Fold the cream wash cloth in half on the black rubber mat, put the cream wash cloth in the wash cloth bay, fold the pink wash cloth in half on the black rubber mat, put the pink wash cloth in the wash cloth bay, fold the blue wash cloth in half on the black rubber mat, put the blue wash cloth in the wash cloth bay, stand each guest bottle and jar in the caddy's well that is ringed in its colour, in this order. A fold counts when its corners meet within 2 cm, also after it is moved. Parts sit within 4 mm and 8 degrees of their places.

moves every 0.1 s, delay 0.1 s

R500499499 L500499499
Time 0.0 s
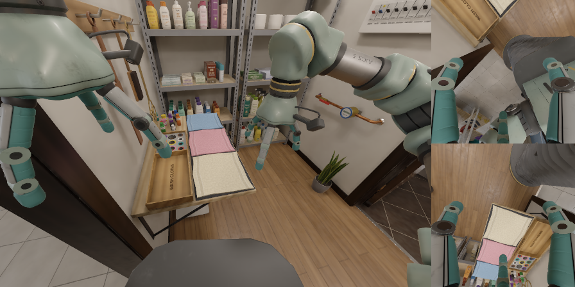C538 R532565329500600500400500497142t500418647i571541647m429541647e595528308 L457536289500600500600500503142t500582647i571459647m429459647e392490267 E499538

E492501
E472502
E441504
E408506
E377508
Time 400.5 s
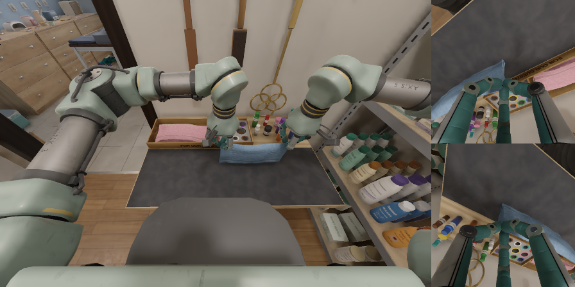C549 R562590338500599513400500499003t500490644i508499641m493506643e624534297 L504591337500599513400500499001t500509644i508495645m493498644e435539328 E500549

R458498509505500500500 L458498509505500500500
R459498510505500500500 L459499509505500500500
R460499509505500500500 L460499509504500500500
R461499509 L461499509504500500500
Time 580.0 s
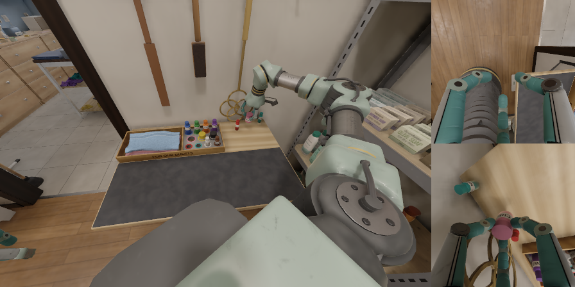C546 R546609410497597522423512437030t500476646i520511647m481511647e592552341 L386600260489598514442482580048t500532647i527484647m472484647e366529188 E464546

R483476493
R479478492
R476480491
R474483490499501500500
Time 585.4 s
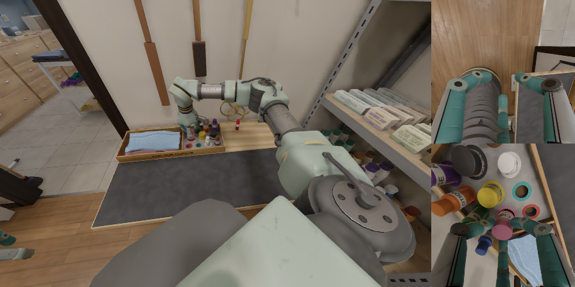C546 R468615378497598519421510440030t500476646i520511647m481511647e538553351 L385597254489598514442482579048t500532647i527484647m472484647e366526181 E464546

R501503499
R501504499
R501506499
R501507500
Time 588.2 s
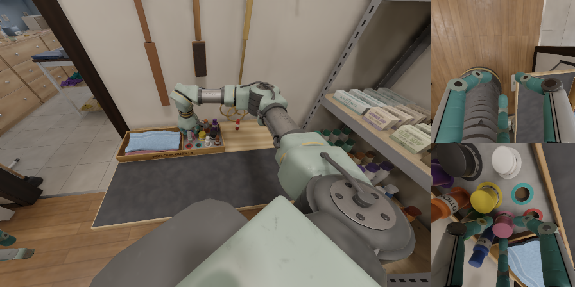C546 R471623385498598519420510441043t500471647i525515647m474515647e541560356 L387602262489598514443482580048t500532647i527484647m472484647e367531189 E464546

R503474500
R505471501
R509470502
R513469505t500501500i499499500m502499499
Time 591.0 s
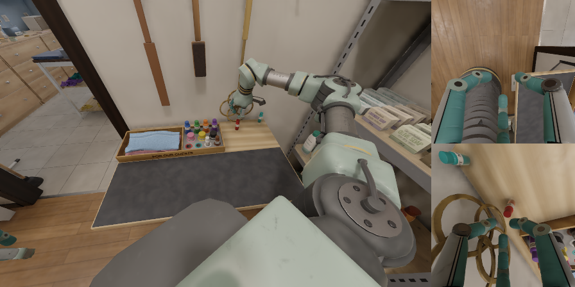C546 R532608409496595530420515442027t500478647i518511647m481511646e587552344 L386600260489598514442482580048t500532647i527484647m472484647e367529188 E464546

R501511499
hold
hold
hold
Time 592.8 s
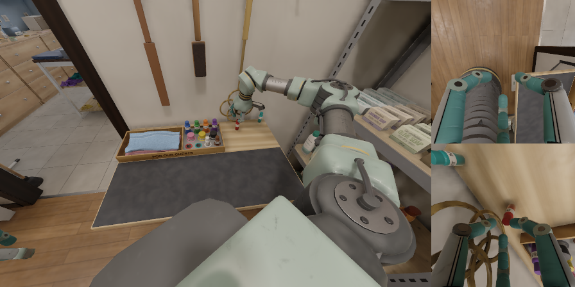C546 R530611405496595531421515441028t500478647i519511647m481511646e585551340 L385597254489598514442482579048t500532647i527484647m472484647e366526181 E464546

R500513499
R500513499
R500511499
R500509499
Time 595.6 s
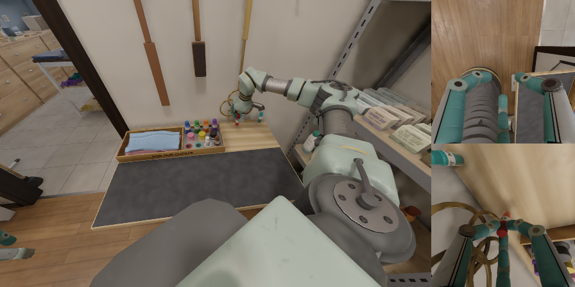C546 R529609405496595531421515441014t500485646i512507646m486509646e585550339 L385597254489598514442482579048t500532647i527484647m472484647e366526181 E464546

R494474495
R490474493
R487475491499500500500
R484476488
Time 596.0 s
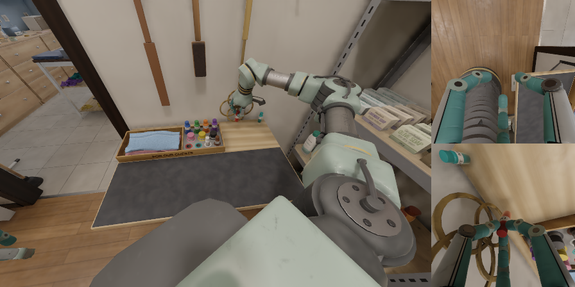C546 R527602403496595531421515441014t500485646i512507646m486508646e584548340 L385597254489598514442482579048t500532647i527484647m472484647e366526181 E464546

R481478486
R477482484499500500500
R475485483i492496496m510491494
R473488482498500500500
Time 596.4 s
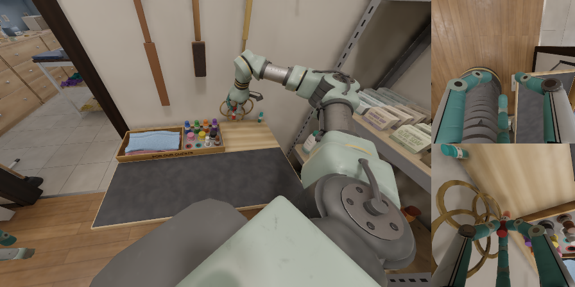C546 R521596399496595530421515441014t500485646i512507646m486508646e581545341 L385597254489598514442482579048t500532647i527484647m472484647e366526181 E464546

R471490481
R470493481
R470496480499500500500e480493508
R470497480
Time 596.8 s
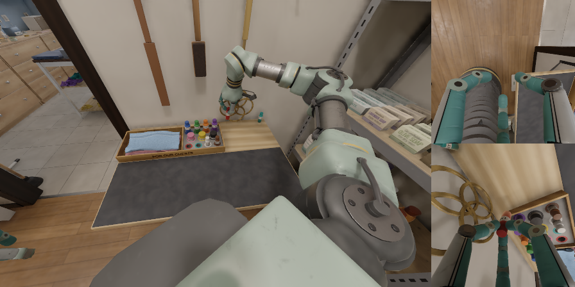C546 R512593394496596528421514441014t500485646i512507646m485508646e576544344 L385597254489598514442482579048t500532647i527484647m472484647e366526181 E464546

R469498479498500500500
R469498479
R469499479498500500500
R469499479
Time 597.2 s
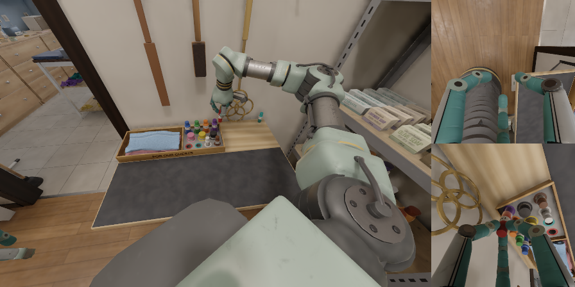C546 R505596393496596527420513442014t500485646i512507646m485508646e572545351 L386600260489598514442482580048t500532647i527484647m472484647e367529188 E464546

R469499479498500500500
R469498479
R469498480
R470498480499500500500
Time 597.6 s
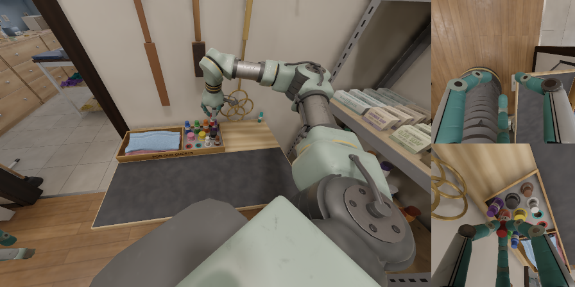C546 R495596387496597525420512441014t500485646i512507646m485508646e564544353 L386600260489598514442482580048t500532647i527484647m472484647e367529188 E464546

R470499480499500500500
R471499480498500500500
R471500481
R472501481
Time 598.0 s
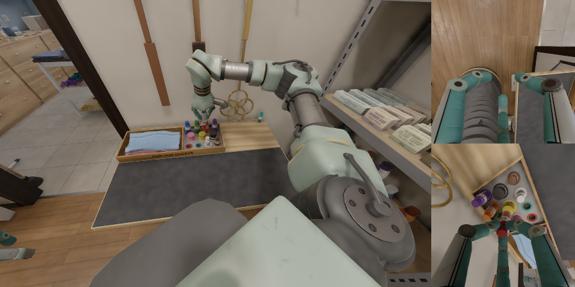C546 R486596380497597524420512441014t500485646i512507646m485508646e556544354 L386600260489598514442482580048t500532647i527484647m472484647e367529188 E464546

R474504482499500500500
R475506483499500500500
R477509484
R479511486
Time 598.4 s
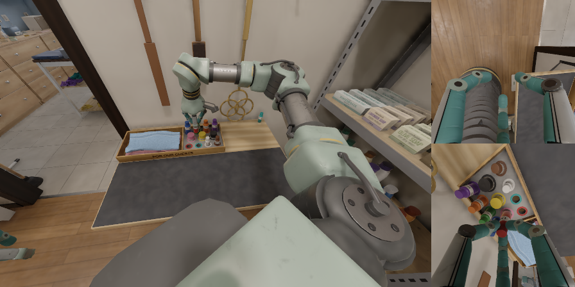C546 R477597375497597523420511441014t500485646i512507646m485508646e548545355 L386600260489598514442482580048t500532647i527484647m472484647e367529188 E464546

R482514487499500501500
R485517489t499509496i493496497
R488519492
R492519494
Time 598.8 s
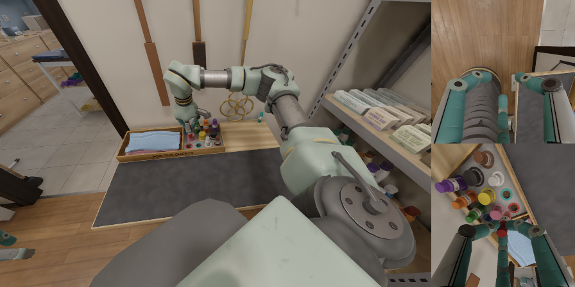C546 R471602371496598522420510441014t500485646i512507646m485508646e543548356 L386600260489598514442482580048t500532647i527484647m472484647e367529188 E464546

R495519496
R497517497500500500500
R498516497
R500514498
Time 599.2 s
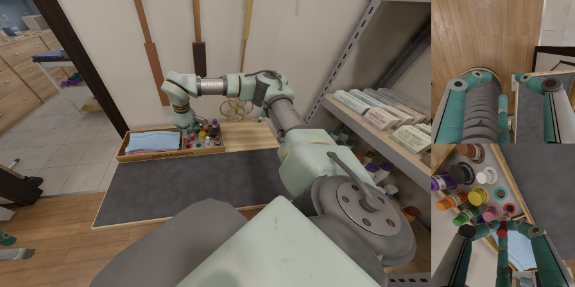C546 R469609370496598521420510441014t500485646i512507646m485508646e542552356 L386600260489598514442482580048t500532647i527484647m472484647e367529188 E464546

R501512499
R501508500
R501504500
hold
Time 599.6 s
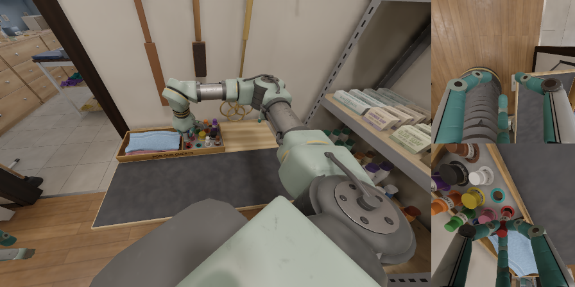C546 R469612370496598521420510441014t500485646i512507646m485508646e542554356 L386600260489598514442482580048t500532647i527484647m472484647e367529188 E464546

hold
hold
Rt499509496i494496497
hold
hold
R502499500
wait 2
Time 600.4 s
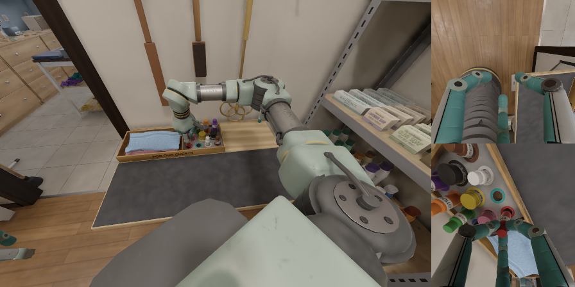C546 R469613370496598521420510441014t500485646i512507646m486508646e542554356 L386600260489598514442482580048t500532647i527484647m472484647e367529188 E464546

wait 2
R501499498
R501499497
hold
R501500498
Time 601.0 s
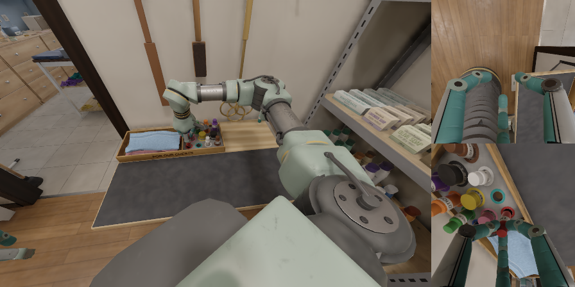C546 R469613370496598521420510441014t500485646i512507646m486508646e542554356 L386600260489598514442482580048t500532647i527484647m472484647e367529188 E464546

R501501499
R501502499
R501503499
R501504499
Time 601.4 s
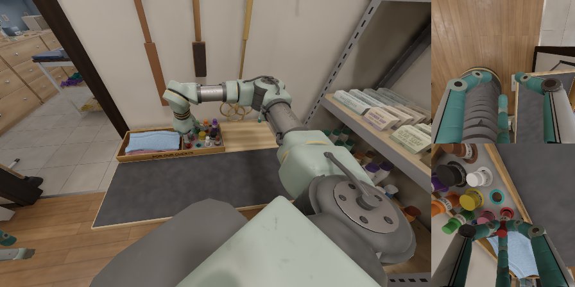C546 R469614370496598521420510441014t500485646i512507646m486508646e542555356 L386600260489598514442482580048t500532647i527484647m472484647e367529188 E464546

R501506499
R501507500
R501508500
R501507500
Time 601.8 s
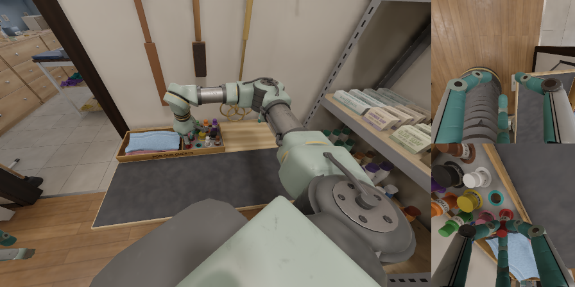C546 R469616370496598521420510441014t500485646i512507646m486508646e542556356 L386600260489598514442482580048t500532647i527484647m472484647e367529188 E464546

R501507499
R501506499
R501505499
hold
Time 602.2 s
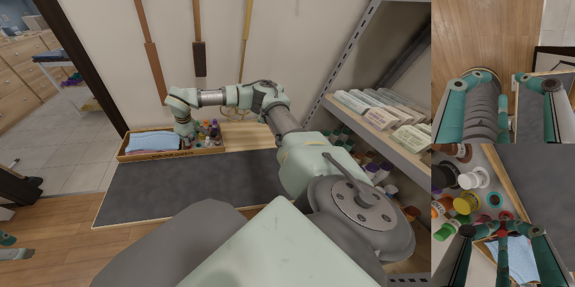C546 R469618369496598521420510441014t500485646i512507646m486508646e542558356 L386600260489598514442482580048t500532647i527484647m472484647e367529188 E464546

hold
hold
R501499500
hold
Rt499509496i495496497m511491493
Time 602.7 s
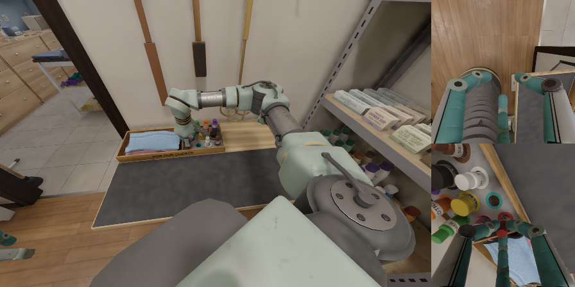C546 R469619370496598521420510441014t500485646i512507646m486508646e542558356 L386600260489598514442482580048t500532647i527484647m472484647e367529188 E464546

hold
Rt499505498i498498499m505495497
Rt500501500i499500500m500500501
Rt500499500i501501500m499501500
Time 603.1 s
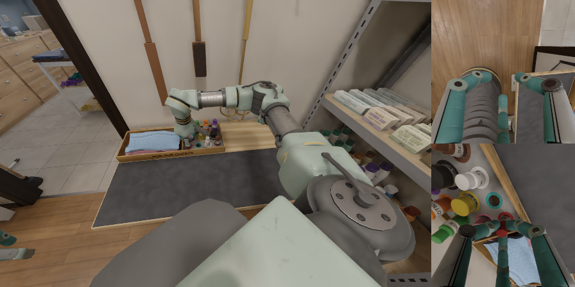C546 R469619370496598521420510441014t500485647i512507646m485508646e542558356 L386600260489598514442482580048t500532647i527484647m472484647e367529188 E464546

Rt500497500i502502500m498501500
Rt500496499i504502499m497502499
Rt500494500i507504500m495503500
Rt500495500m496502500
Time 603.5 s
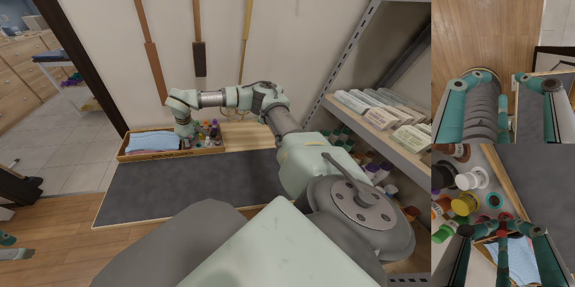C546 R469619370496598521420510441021t500481646i515508646m483510646e542558356 L386600260489598514442482580048t500532647i527484647m472484647e367529188 E464546

Rm498501500
hold
hold
hold
hold
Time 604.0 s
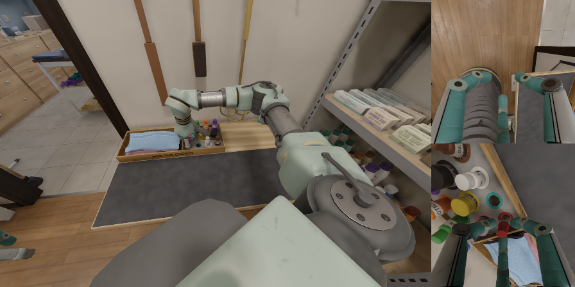C546 R469619370496598521420510441030t500477647i520512646m480511646e542558356 L386600260489598514442482580048t500532647i527484647m472484647e367529188 E464546

R501495499
R501491499
R501485499
R502480500
R508477501
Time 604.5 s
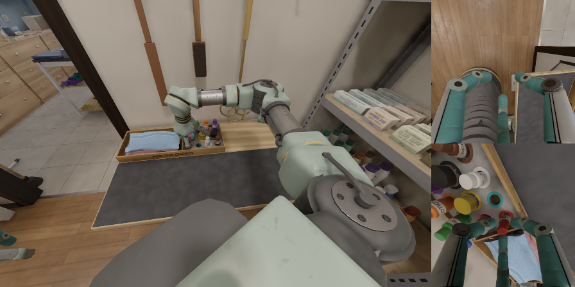C546 R469616370496598521420510441030t500477647i520512646m480511646e542556356 L386600260489598514442482580048t500532647i527484647m472484647e367529188 E464546

R515475502
R526478504
R535482506
R541486508
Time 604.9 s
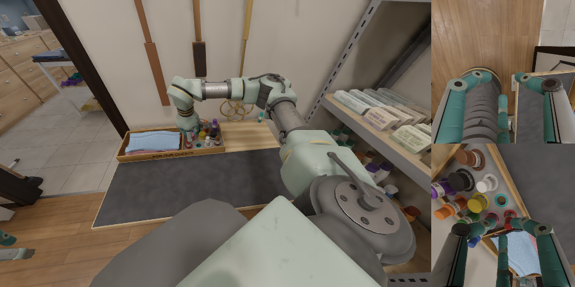C546 R475609371496598522420510441030t500477647i520512646m480511646e548552356 L387600260489598514442482580048t500532647i527484647m472484647e367529188 E464546

R545490508
R546493509
R546495509501500500500
R545497510
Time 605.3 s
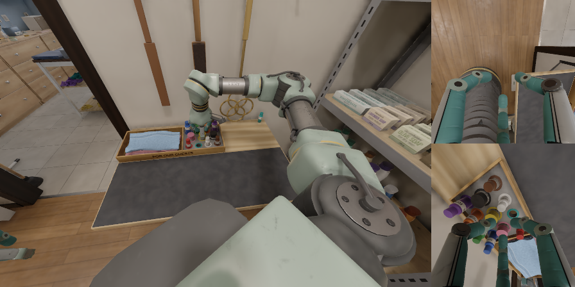C546 R489607374496598522420510441030t500477647i520512646m480511646e562551354 L386600260489598514442482580048t500532647i527484647m472484647e367529188 E464546

R545498511502500500500
R545499512502500500500
R545499512502500500500
R544500513502500500500
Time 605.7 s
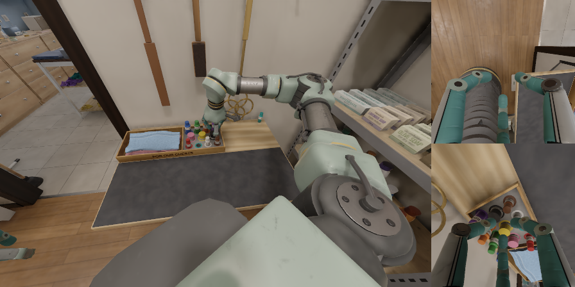C546 R503607378496597524420511441030t500477647i520512646m480511646e575551350 L386600260489598514442482580048t500532647i527484647m472484647e367529188 E464546

R544500514503500500500
R544500515
R544500515503500500500t500501500m501500500
R543500516i499500500
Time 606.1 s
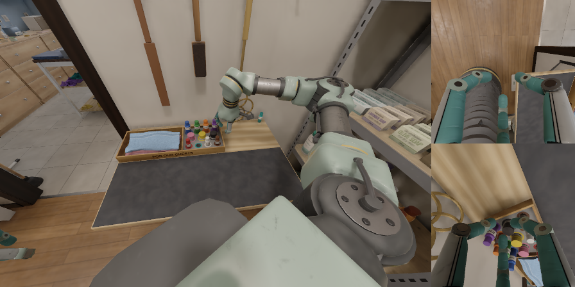C546 R517607382496596526420512441030t500477647i520512646m480511646e586552345 L386600260489598514442482580048t500532647i527484647m472484647e367529188 E464546

R543500516503500500500
R542500517
R542500518503500500500
R542500518
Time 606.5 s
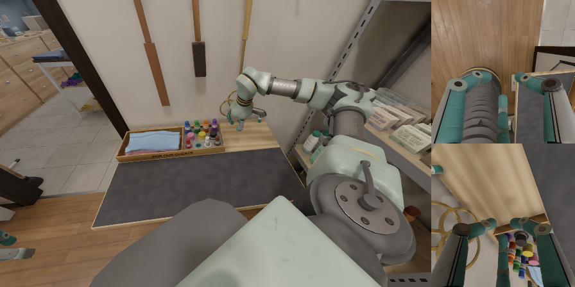C546 R530607388496596529420514441028t500478647i519512646m481511646e595553339 L386600260489598514442482580048t500532647i527484647m472484647e367529188 E464546

R542500519503500500500
R542500519
R541500520t500501500i499499500m501499500
R540500521502500500500t500500501i500499500
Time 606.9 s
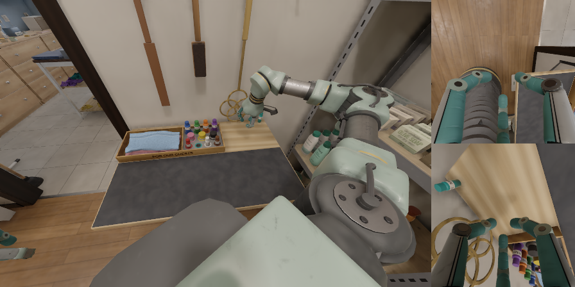C546 R543608394495595531420515442028t500478647i519511646m481511646e602553334 L386600260489598514442482580048t500532647i527484647m472484647e367529188 E464546

R540500522t500499500
R539501523t500499500
R538501524
R536501525m499500500
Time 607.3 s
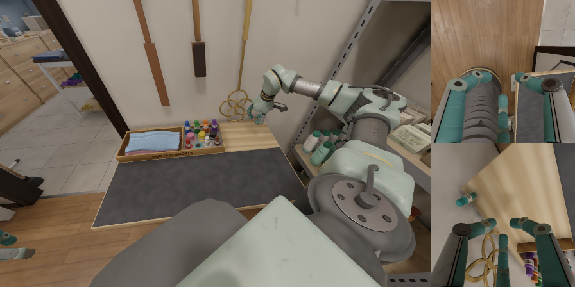C546 R555609402495595532420515442027t500478647i519511646m482510646e605553331 L386600260489598514442482580048t500532647i527484647m472484647e366529188 E464546

R534501525501501499500
R530500525
R527500524
R523500524e492498508 Le500500502
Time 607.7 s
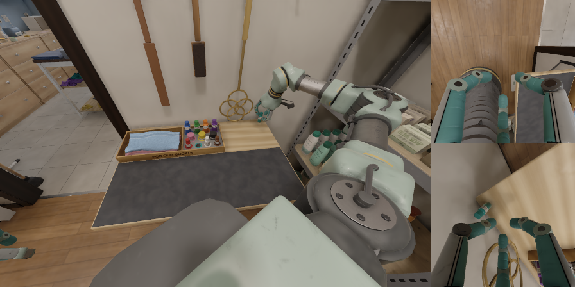C546 R565609410496595532420516443028t500478647i519511646m481511646e605553331 L386600261489598514442482580048t500532647i527484647m472484647e366529188 E464546

R521501524
R515501524
R510500523
R505500522
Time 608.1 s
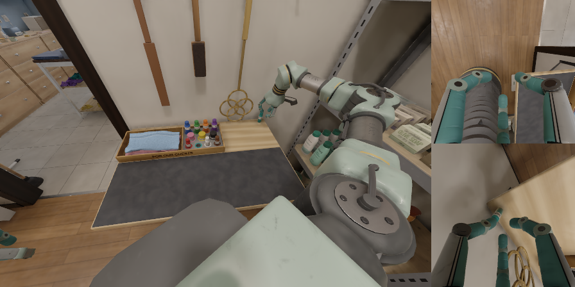C546 R571610418496595532420516443028t500478647i519511646m481511646e601553334 L386600261489598514442482580048t500532647i527484647m472484647e366529188 E464546

R500500520
R497500517
R495501514
R493501511
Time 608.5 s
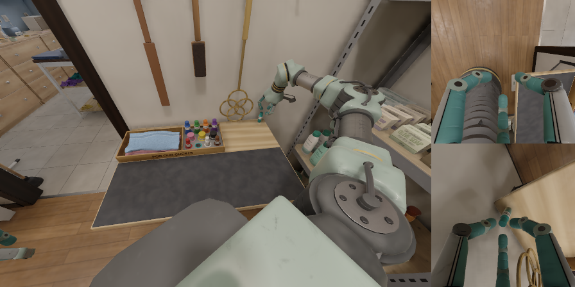C546 R571611424496595532420516443028t500478647i519511646m481511646e596553338 L386600260489598514442482580048t500532647i527484647m472484647e366529188 E464546

R493501508
R494500506
R495500503
R497499501
